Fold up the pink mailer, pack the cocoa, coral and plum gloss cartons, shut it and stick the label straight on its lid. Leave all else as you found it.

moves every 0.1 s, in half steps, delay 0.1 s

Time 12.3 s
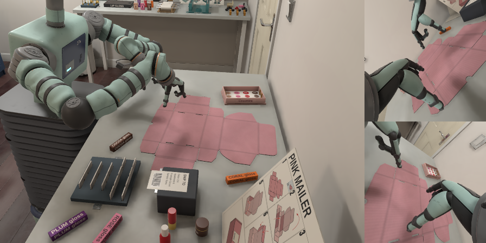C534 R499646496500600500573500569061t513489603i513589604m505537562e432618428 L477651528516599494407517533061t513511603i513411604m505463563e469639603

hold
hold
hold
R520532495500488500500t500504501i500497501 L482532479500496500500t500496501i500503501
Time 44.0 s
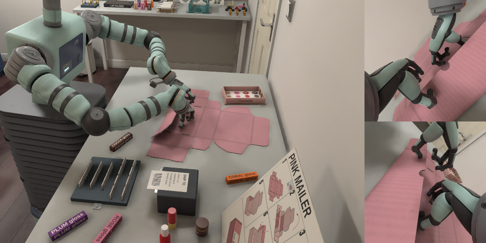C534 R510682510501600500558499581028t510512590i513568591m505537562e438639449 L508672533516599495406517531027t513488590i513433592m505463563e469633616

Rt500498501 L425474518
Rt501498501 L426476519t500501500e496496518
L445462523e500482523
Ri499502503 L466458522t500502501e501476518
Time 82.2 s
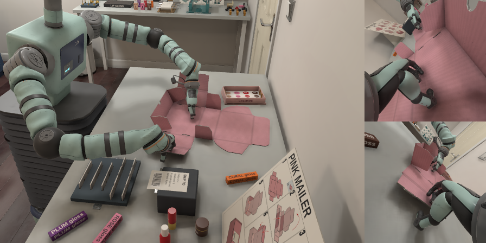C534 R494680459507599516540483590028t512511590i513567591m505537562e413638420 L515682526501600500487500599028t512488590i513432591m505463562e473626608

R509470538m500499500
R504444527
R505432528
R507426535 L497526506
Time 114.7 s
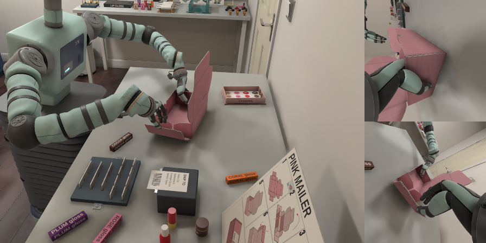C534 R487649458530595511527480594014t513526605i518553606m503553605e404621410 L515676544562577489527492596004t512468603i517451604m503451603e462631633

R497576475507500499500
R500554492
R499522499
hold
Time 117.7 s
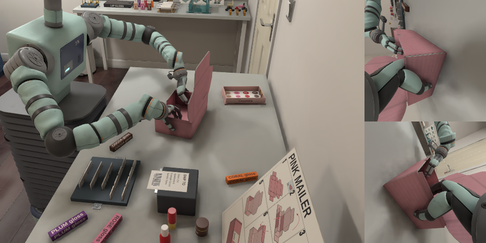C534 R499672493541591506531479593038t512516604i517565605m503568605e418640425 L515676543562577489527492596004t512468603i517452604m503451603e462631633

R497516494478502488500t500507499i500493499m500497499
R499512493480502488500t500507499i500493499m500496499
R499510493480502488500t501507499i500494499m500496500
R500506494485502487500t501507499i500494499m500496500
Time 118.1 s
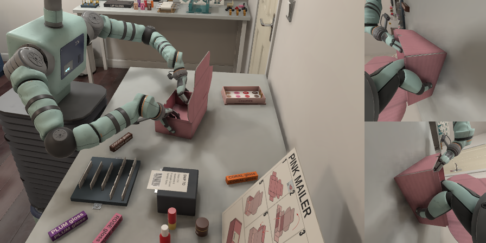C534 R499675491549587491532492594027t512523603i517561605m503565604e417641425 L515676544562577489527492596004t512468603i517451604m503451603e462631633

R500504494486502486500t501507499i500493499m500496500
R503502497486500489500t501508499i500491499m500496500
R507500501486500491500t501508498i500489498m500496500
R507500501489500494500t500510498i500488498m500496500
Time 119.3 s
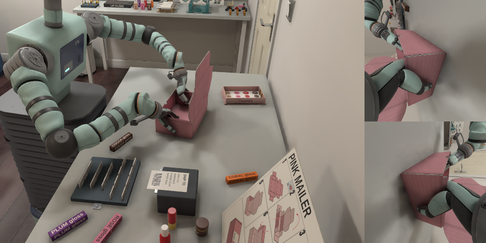C534 R499675491558579479532502595016t513527603i517556605m503555604e417644427 L516676543562577489527492596004t512468603i517452604m503451603e462631633

R503498497513500496500t502523491i500484495m501496499
R503498497516500496500t503524490i500484494
R503498497517500495500t503525489m500495498
R500500497517498492500
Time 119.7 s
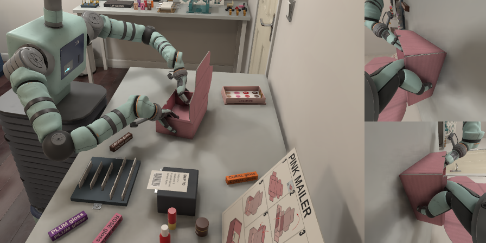C534 R500675491559579485533493594014t512528604i518554605m504554604e415645426 L516676543562577489527491596004t512468603i517452604m503451603e462631633

R500500497517498492500t504527487i499483493m500495498
R500500497520498492500
R500500497520498492500t504529486i499483493m500495498
R500502497514498492500t504530485
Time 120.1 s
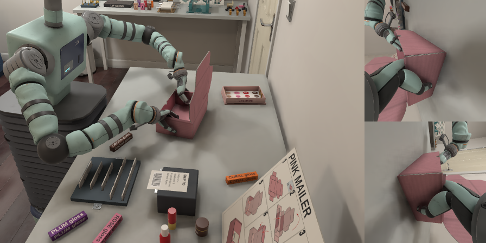C534 R499674490562578494533480592013t512528604i518552605m504554604e411647424 L516676544562577489527492596004t512468603i517452604m503451603e462631633

R501502499
R501502501497496497500t505531484i498483493m500494498
R501502501487496501500t505532482i498483492m501493497
R503502503480496503500
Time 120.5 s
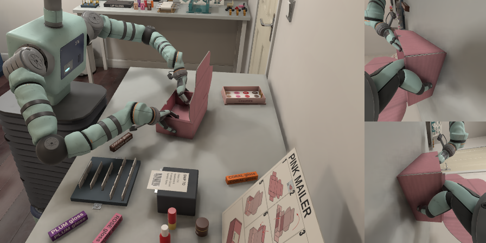C534 R499674490562578495534479592012t512528604i519552604m503553604e410647424 L516676544562577489527492596004t512468603i517452604m503451603e462631633

R503502503480496503500
hold
R501500504497498497500i499484493
Rt504529484m500496499
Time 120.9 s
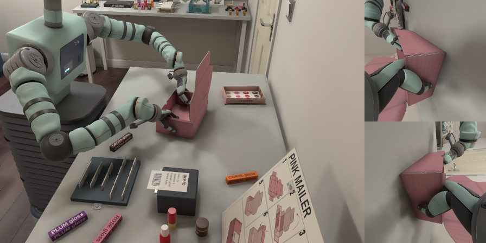C534 R499675490559579486533491594007t513531602i518550604m504551603e414645425 L516676543562577489527491596004t512468603i517452604m503451603e462631633

hold
hold
hold
R503504506t504526486i497487494m500497499
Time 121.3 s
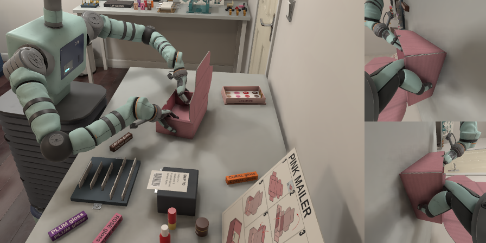C534 R499675490560579486533492594006t513531602i519549604m504551603e414645425 L516676543563577489527491596004t512468603i517452604m503451603e462631633

R503510506497498494500t502520492i498492497m499500500
R504514507489498497500t502514494i499496498m500502500
R504520507484498501500t501511496i500499500m500504501
R503524506489498500500t501508497
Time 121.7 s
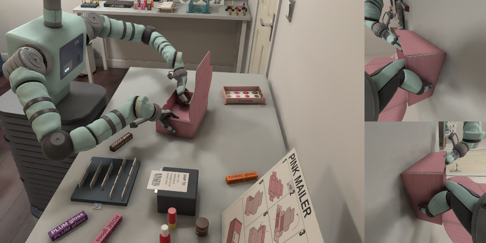C534 R499675490559579483533496594007t513530603i518548603m504551603e415645426 L515676543563577489527491596004t512468603i517452604m503451603e462631633

R504528504t501507498
R506528503t502506498i500501500
R503526500t503506498i500502500m500501500
R504526499t503507498
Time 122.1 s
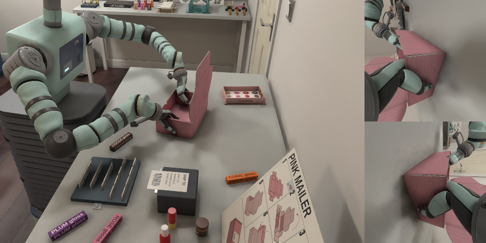C534 R499676491558579480533500594012t511527603i517548603m504554604e417644427 L515676544563577489527491596004t511468603i517452604m503451603e462631633

Rt503506499i500502500m500501500
hold
Rt503506499
R504500499500500500500i500501501 L504500499500500500500
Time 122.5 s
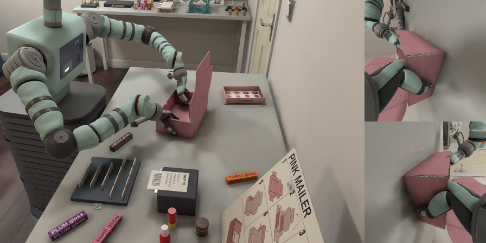C534 R499677491557580480533500594015t511525604i517550603m504555604e417644427 L515676544562577489527492596004t512468603i517452604m503451603e462631633

hold
R503502500t502507499
Ri500499500 L497502500
hold
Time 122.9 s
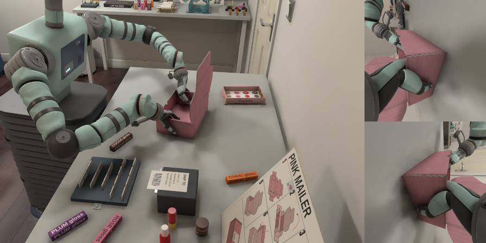C534 R500677491556580479534501594015t512526604i517551604m504555604e417644427 L516675543563577489527491596004t512468603i517451604m503451603e462631633

hold
hold
hold
hold
hold
hold
hold
Rt501506498
Ri500501500
Lt503478490
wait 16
R503502497500494494500t502508498i500499499 L506508494490504504500t502480491i500513495
R507500496500492489500t502513497i500495499m500498500 L511510489484508507500t502482492i500511495m500503498
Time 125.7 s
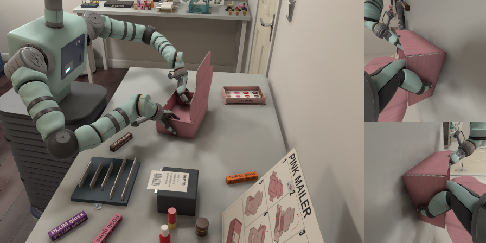C534 R500677491556580479534501594015t512526604i517551604m504555604e417644427 L516675543563577489527491596004t512468603i517451604m503451603e462631633

R503502494500490492500t502516495i500494498m500497499 L502510490489504506500t501483493i499509496m500502499
R497504491501490496500 L489510491494496503500t501484494i499507497m500501500
R494504491503490497500i500497499 L480510491497494500500t502484494i499506498
R493506490503488497500 L473510493499494499500i500505498
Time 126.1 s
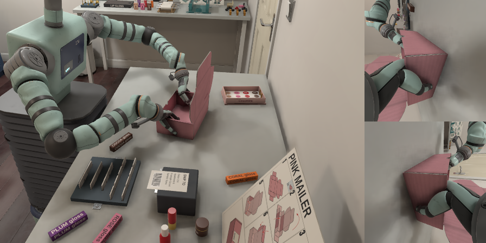C534 R501676490560578481529501596012t514526604i517546603m504553604e416643426 L516676542560578483528499596005t511470604i517453604m503452603e462632633

R490504490501486496500 L470508493499494499500t505484495i500506498
R489504491503486494500 L470508493499496499500t505485495
R490504493504488496500 L473508493499496499500m501500500
R492504494504488496500 L476508495499494499500i500505498
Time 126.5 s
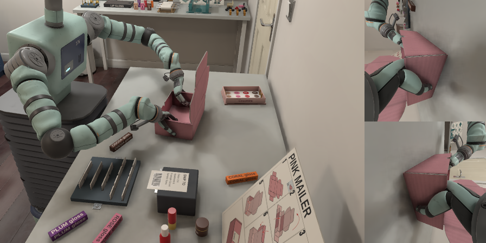C534 R499676488561578485523501597010t514526604i517546603m504552603e415641423 L511676542561579487521499598005t510470604i517453604m503451603e460634635

L484508496
R496504499 L493508496
hold
hold
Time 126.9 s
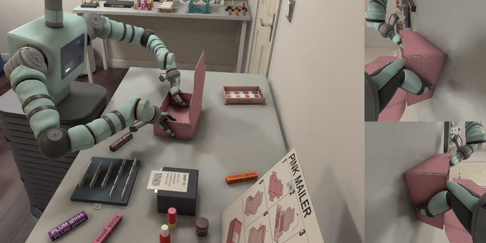C534 R498676488561578487520501598010t514526604i517546603m504552603e414639422 L508676541561579490518499598005t510470604i518453604m504451603e459635635

R501502499503498497500t500508498 L506504494497506500500t502492498i500503499
R506498497503502500500t500501500i500499500 L516500493497508503500t501500500i500500501
R504492496504500504500t500499500i500501500m500501500 L516496496500506506500t500501500i500499500m500499500
R501486496506498509500 L508488500501504510500t499500500
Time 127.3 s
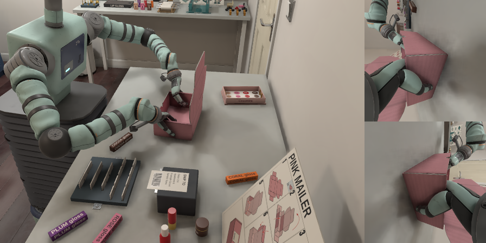C534 R498676487560579486522501598011t514526604i517546603m504552603e415639422 L510676541559580488520500598006t510471604i518453604m504451603e460634634

R497474497507498516500i500501500 L501476504503502517500t499500500i500500499m500499500
R493462496505498523500i500499500 L496462507504500524500t500499500
R492452497505498528500t500493500i500506500m500506500 L493450507505500528500t500506500i500495500m500494500
R490442498507500530500t499496500i500505500m500504501 L493442507507500530500t501504500i500496500m500496501
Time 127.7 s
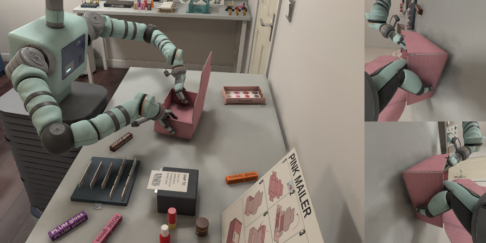C534 R499673486552585489521499598013t514525604i517548603m504553603e418633421 L511673541551585489522500598009t510472604i518451604m504450604e463627633

R487434498508500531500t499492500i500512500m500509501 L489434506505500531500t502509500i500490500m500490501
R479432493508504528500i500511501m500505501 L480432497504498530500t502509500i499487500m499491501e519450482
R461454457510526518500i500508501m500504501 L458454466500482523500i500492501m499493501
R442482417510550510500i500503501 L434480430496464513500
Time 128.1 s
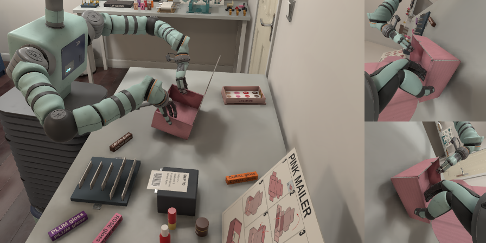C534 R495658486529595494522499597030t513518604i517560604m504561604e422621420 L508659542527596494521501598026t511479604i518441604m504441605e467616631

R430494397510560504500 L420490413493456507500t501502500
R431496395510560502500 L420490410490454507500
R433496397510560504500 L423492413489454508500
R438496399510560504500 L423492416489454508500
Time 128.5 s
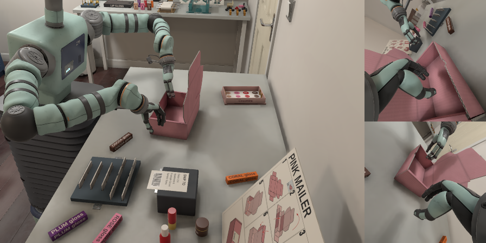C534 R481656465522597491561493579033t513517604i517563605m504562605e399611408 L492656525522598497490506599033t512484604i518437605m503438605e472613622

R436496400508560503500 L423492416489454508500e521522401
R435496399507562504500 L423492416489454508500
R435494399508562506500 L423492416490454507500
R435492399510560504500 L422490417490454507500
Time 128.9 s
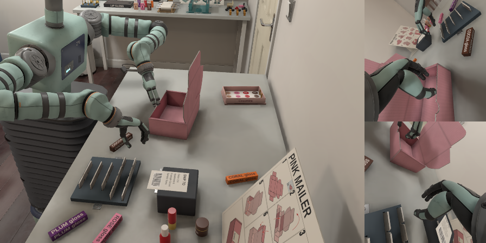C534 R467656442515598490590491543033t513517604i517563605m504562605e376593406 L475655506517598496456511589033t513484604i518437605m503438605e476616601

R433494397508560503500 L422492417489454508500
R433494397508562503500 L423494418489456508500
R435494399508562503500 L430504426490458507500
R435494399508562503500 L440518436491464506500
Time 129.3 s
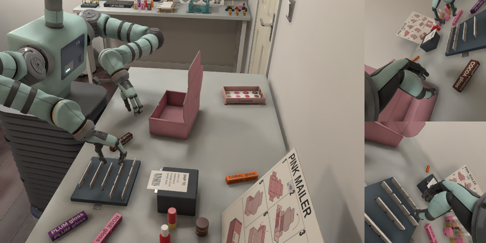C534 R452655419508599493600492497033t513517604i517563605m504562605e364572415 L458653486513599494428513568033t513484604i518437605m503438605e472614571

R435494399508562506500e477478520 L462542461494478503500
R435496399508562506500 L485556487
R439504406507558504500 L496538501499498501500
R447516417506552503500 L499510504
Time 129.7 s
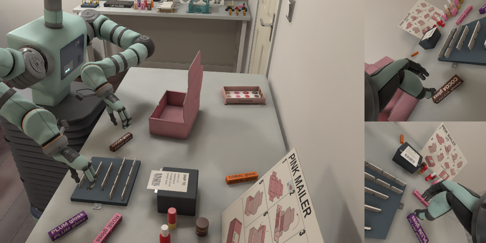C534 R439655398503600497590496457033t513517604i517563605m504562605e359565421 L449661477512599493417514554033t513484604i518437605m503438605e465618556

R465542447504534501500
R485562479501514501500
R497542494
R500512500
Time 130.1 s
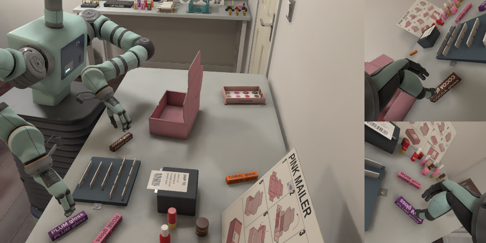C534 R429661384502600501572500431033t513517604i517563605m504562605e360570417 L449664477511599493416513553033t513484604i518437605m503438605e464619556

hold
hold
R499496504
hold
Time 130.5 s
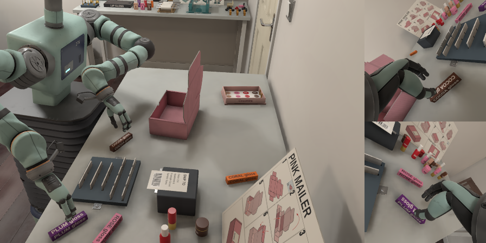C534 R429665383501600501572500430033t513517604i517563605m504562605e360571416 L449664477511599493416513553033t513484604i518437605m503438605e465619556

L499498501
L499498504
hold
L499498504
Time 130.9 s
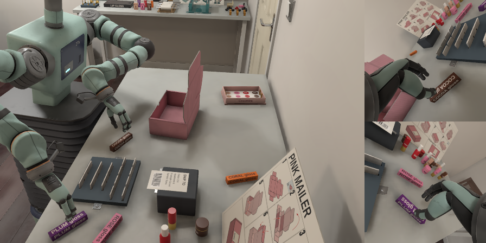C534 R429665383501600501572500430033t513517604i517563605m504562605e360571416 L449664477511599493416513553033t513484604i518437605m503438605e465619556

hold
hold
L499514499
R499502501500502500500 L499530496500502500500
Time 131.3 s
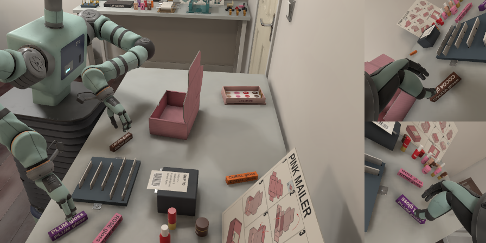C534 R429665383501600501572500430033t513517604i517563605m504562605e360571416 L449664477511599493416513553033t513484604i518437605m503438605e465620557

R496522499499504501500 L499534496500504500500
R493542496499504501500 L499534496
R494546497499502501500 L499534499
R497538500 L497534500
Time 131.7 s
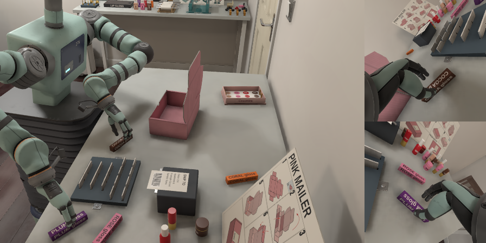C534 R429672382500600500570500429033t513517604i517563605m504562605e361575414 L449673476511599493417513555033t513484604i518437605m503438605e463624556

R499526501 L497528503
R499518504 L499518504
R499508504 L499508504
hold
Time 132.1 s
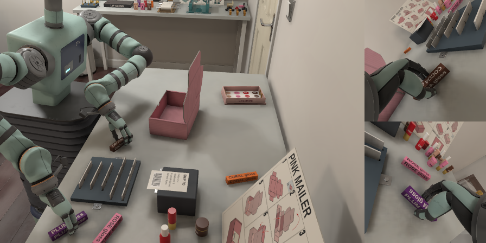C534 R429678382500600500570500429033t513517604i517563605m504562605e363579411 L449679476511599493417513555033t513483604i518437605m503438605e462628556

hold
Rt500503500i500498500m500498500 Lt500499501i500503500m500503500
Rt500505500i500496500m500496500 Lt500496501i500505500m500505500
Rm500496500 Li500505500m500505500
Rt499504500i500496500m500496500 L500502500499500499500t500495500i500505500m500506500
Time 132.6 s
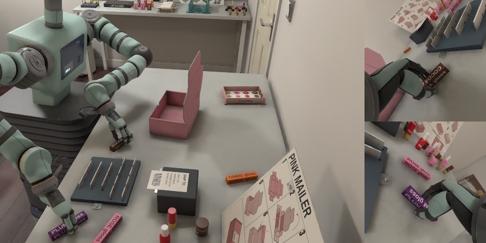C534 R429678382500600500570500429028t513519604i517560605m504560605e363580411 L449679476511599493417513555029t513482605i518441605m503441605e462628556

Rt499504500i500496500m500496500 Lt500494500i500505500m500505500
Ri500496500m500496500 L501502501t501494500i500505500m500506500
Rt500504500i500496500m500496500 Lt501494500i500505500m500506500
Ri500496500m500496500 Lt500494500i500505500m500506500
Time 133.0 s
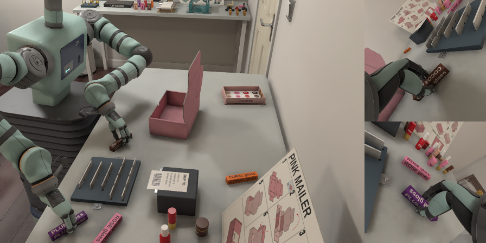C534 R429678382500600500570500429020t512523604i517556605m504556605e364580411 L449679476511599493418513555020t512479605i518446605m503446606e462628556

Rt500499500i500496500m500498500 Lt500497499i500501499m500501499
Rt500502500i500499500m499500500 Lt501493498i500503499m500502498
Rt501507498i500498499m500499499 Lt501491497i499504498
Rt501508498
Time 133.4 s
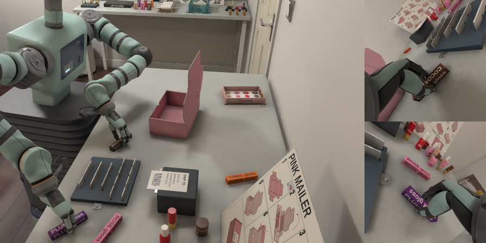C534 R429678382500600500570500429018t512523605i517553605m504554605e363580411 L449679475511599492418513555017t512478605i518447605m503448606e462628556

Rt501508498i500496499m500497499 Lm500503499
hold
hold
hold
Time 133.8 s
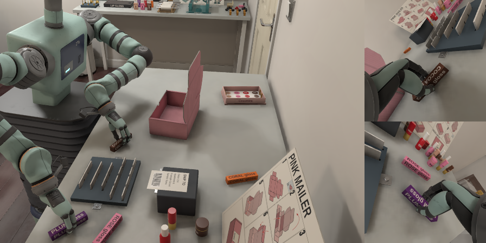C534 R429678382500600500570500429016t513525604i518554605m503554605e363580411 L449679475511599492418513555016t513476604i517447605m503448605e462628556

hold
R496496501
hold
hold
hold
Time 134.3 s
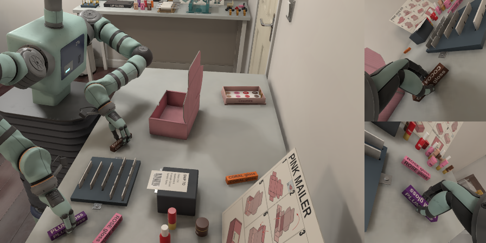C534 R428678382500600500570500429016t513525604i518554605m503554605e363580411 L449679475511599492418513555016t513476604i517447605m503448605e462628556

R497472503 L500472503t500493499i500505499e504480499
R497444503 L500440503e509464497
R497420503 L499408504e511450497
R500406506 L506388509
